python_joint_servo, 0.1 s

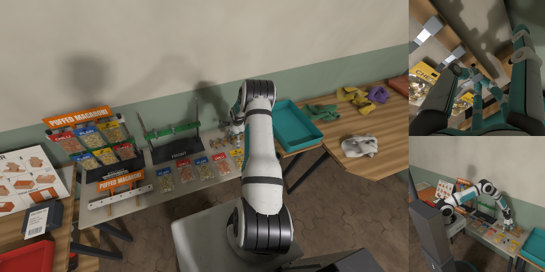R joints 24 67 80 -19 21 83, 642 -285 71, 15 -19 -97, -1 -98 19, 12, tips 0 -15 145, 95 -31 143, 6 12 145, -6 12 145, -93 -30 143. Torso joints 788. Base. Camera 14 160 1007, 57 -20 -79, -33 -94 0
arm.servo_j([0.412, 1.173, 1.401, -0.325, 0.362, 1.446])
arm.gripper.move(0.012)
arm.move_thumb(0.000, -0.015, 0.145)
arm.move_index(0.095, -0.031, 0.143)
arm.move_middle(0.006, 0.012, 0.145)
arm.move_ring(-0.006, 0.012, 0.145)
arm.move_little(-0.093, -0.030, 0.143)
torso.move(0.788)
base.move(0.000, 0.000, 0.000)

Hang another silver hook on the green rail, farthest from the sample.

arm.servo_j([0.412, 1.140, 1.421, -0.319, 0.375, 1.437])
arm.gripper.move(0.031)
arm.move_thumb(0.000, 0.025, 0.106)
arm.move_index(0.094, -0.031, 0.143)
arm.move_middle(-0.009, -0.021, 0.115)
arm.move_ring(0.010, -0.022, 0.113)
arm.move_little(-0.090, -0.029, 0.145)
